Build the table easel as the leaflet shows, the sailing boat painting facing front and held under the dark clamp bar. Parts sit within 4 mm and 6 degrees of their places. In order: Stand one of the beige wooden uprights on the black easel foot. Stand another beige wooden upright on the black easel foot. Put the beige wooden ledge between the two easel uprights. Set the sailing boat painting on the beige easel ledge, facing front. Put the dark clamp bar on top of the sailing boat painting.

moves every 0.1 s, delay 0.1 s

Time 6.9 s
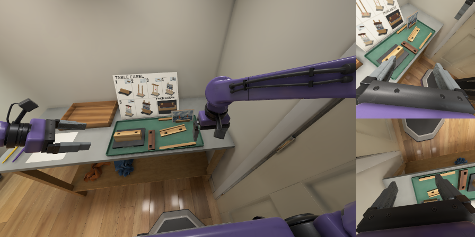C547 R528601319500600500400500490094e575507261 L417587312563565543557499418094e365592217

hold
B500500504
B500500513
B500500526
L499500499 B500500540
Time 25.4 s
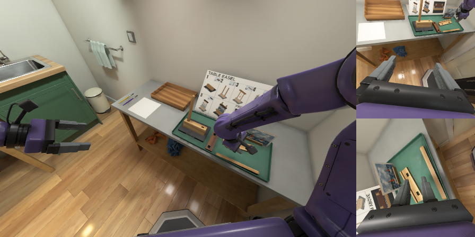C547 R577629316561579504444546432029e556512277 L417587312563565543557499418094e365592217

R518529482493490494500
R508522492
hold
hold
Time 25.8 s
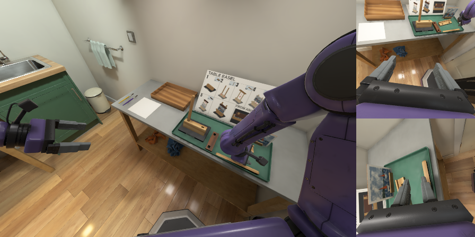C547 R583637310566575504455544422029e553516282 L417587312563565543557499418094e366592217

hold
hold
hold
R500509500
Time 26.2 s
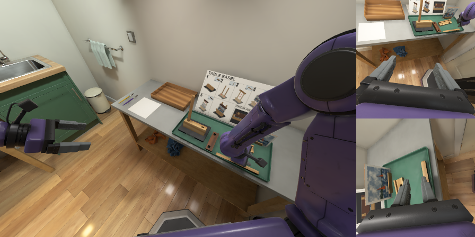C547 R583637310566575505455544422029e552516283 L417587312563565543557499418094e365592217

R500517500
R500524501
R500525501500499500500
R500522501e493517518
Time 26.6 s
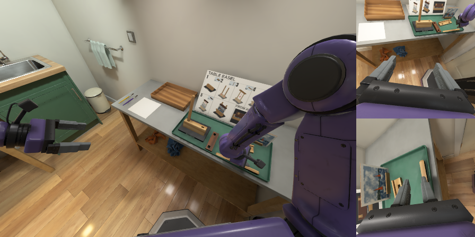C547 R584642310566575505455544422029e549520288 L417587312563565543557499418094e366592217

R500518500
R500515500
R500513501
R502509503
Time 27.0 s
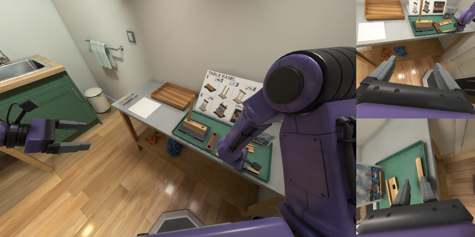C547 R584648310566575505456544422029e548525292 L417587312563565543557499418094e365592217

R503505507
R505502509
R506501511
R507501511
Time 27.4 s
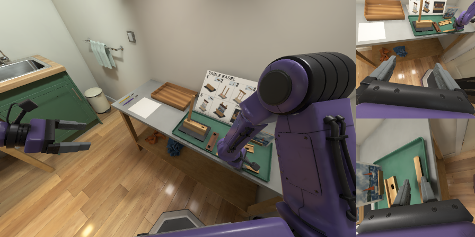C547 R585649312566575505456544422029e549526294 L417587312563565543557499418094e366592217

R506500510
R504494507498500502500
R502487504494499503500
R501483500487497507500
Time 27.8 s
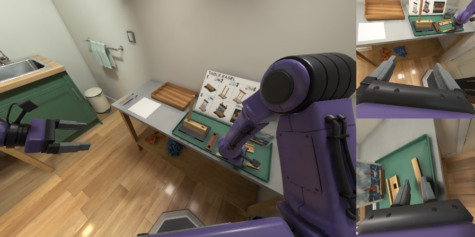C547 R586649315565576504455543421029e552525293 L417587312563565543557499418094e366592217

R499484497479496510500
R499489497475495513500e564496491
R499494497474495513503e559504495
R499497498478496512500
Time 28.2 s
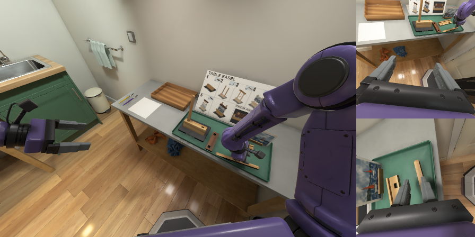C547 R586644315557582491456522413029e569522290 L417587312563565543557499418094e366592217

R499498498482497509500
hold
R500499499494499503500
hold
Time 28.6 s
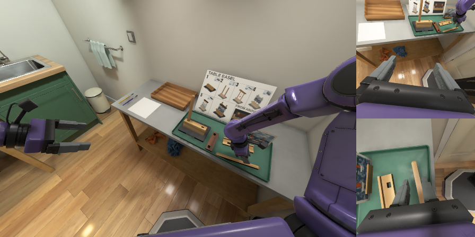C547 R585643314550584478457501409032e577524289 L417587312563565543557499418094e365592217

hold
hold
hold
hold
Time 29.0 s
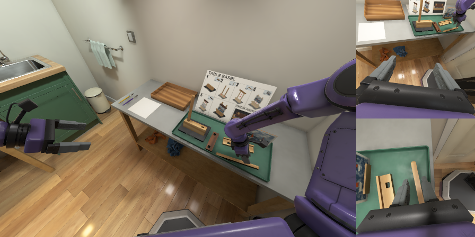C547 R586643314549584477458500409032e577524289 L417587312563565543557499418094e366592217

hold
R498507500500497499500
R497514499500495499500
R497520499
R498523499
R499522500
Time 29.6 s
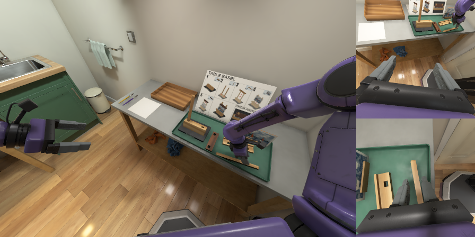C547 R585647314551584479461500408032e575527293 L417587312563565543557499418094e366592217

R500520500
R500514500
hold
hold
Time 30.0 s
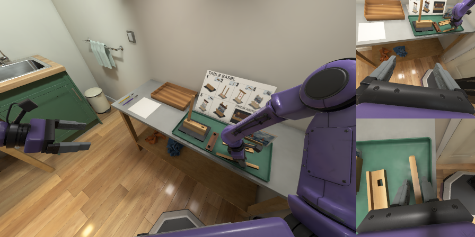C547 R585653314551584479462500408032e573530296 L417587312563565543557499418094e365592217

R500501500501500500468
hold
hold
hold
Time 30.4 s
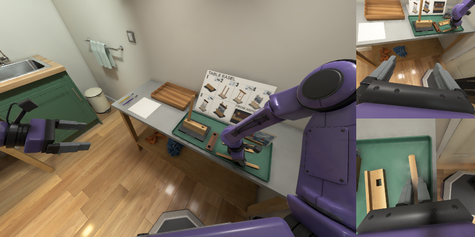C547 R585653314551584479462501408015e573530296 L417587312563565543557499418094e366592217

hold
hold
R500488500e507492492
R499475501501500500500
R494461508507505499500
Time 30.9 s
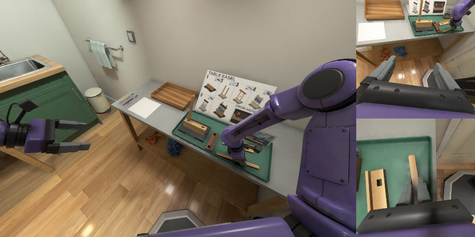C547 R585651314551584480462501408015e574529294 L417587312563565543557499418094e365592217

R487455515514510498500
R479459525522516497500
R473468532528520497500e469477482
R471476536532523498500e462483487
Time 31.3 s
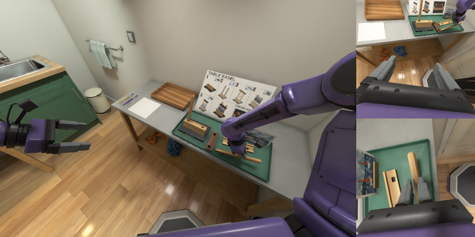C547 R580639320551585489450519415008e569520287 L417587312563565543557499418094e366592217

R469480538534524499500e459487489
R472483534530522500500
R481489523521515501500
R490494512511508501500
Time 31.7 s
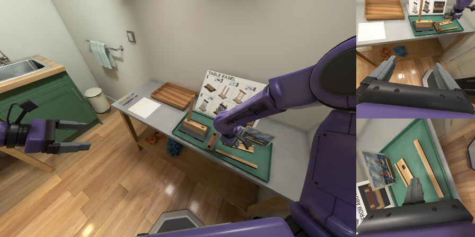C547 R571633331552586505433544439000e558516284 L417587312563565543557499418094e366592217

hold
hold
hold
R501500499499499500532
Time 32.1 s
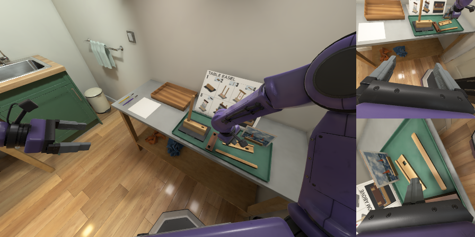C547 R570633332551586507432545443000e557516283 L417587312563565543557499418094e365592217

R505502494494497501500
R511505487487493501500
R519509479478488502500
R525512472472484503500
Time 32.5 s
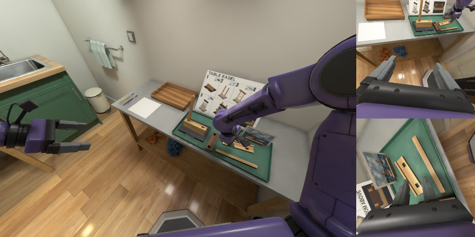C547 R573634329550586501435538435032e562517284 L417587312563565543557499418094e366592217

R528513469468483504500
R528512468468483504500e542516509
R524510473472485503500
R519508479479488503500
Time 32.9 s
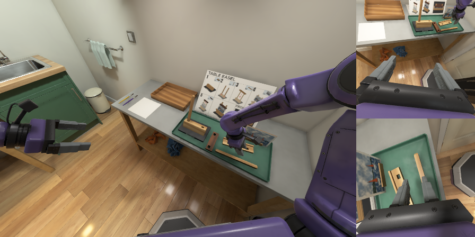C547 R581638319548586481447511416032e574521287 L417587312563565543557499418094e365592217

R512505487487492501500
R506502493493496501500
hold
R501500499499500500500
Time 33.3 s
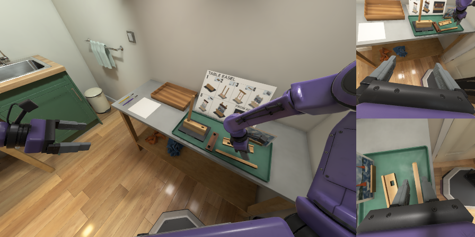C547 R584639316548584475453500412032e578523288 L417587312563565543557499418094e366592217

R500500500
hold
R500502500
R500512500
R501524500
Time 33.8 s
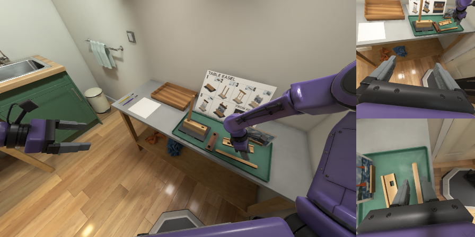C547 R584640316548584474453500412032e577523288 L417587312563565543557499418094e366592217

R501532500
R501534501e497522521
R500531500e498521518
R500527500501500500500
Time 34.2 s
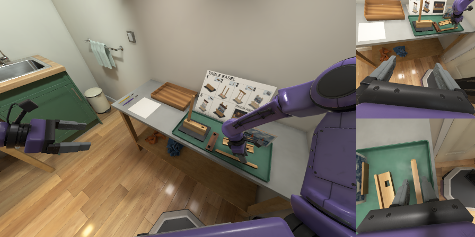C547 R584649316548584474453500412032e576530294 L417587312563565543557499418094e366592217

R500518499
hold
hold
R500501500500500500468
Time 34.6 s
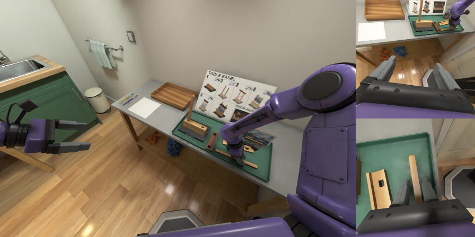C547 R584654316548584475453501412032e575532297 L417587312563565543557499418094e366592217

hold
hold
hold
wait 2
R500488500
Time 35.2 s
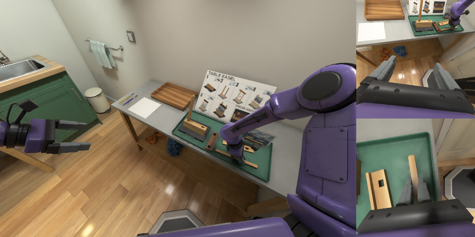C547 R584654316548584475453500412015e575533297 L417587312563565543557499418094e366592217

R499475501501501500500
R494462507507505499500
R487455514514510497500e491468474
R480460523522515495500
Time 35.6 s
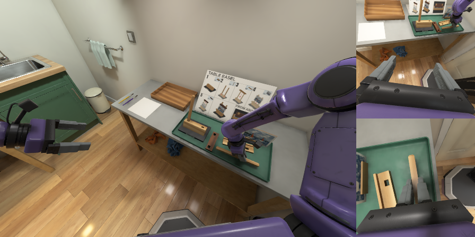C547 R583645318548585477450506414015e575526292 L417587312563565543557499418094e365592217

R475468531528519494500
R472476534531521495500
R470480536533523496500
R469481537534523498500
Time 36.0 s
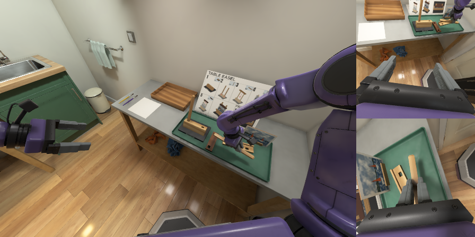C547 R575636328550586493434533432015e564519287 L417587312563565543557499418094e366592217

R469481536535523500500e455490487
R469481537535523503500
R468481536535523505500
R469481536534522507500
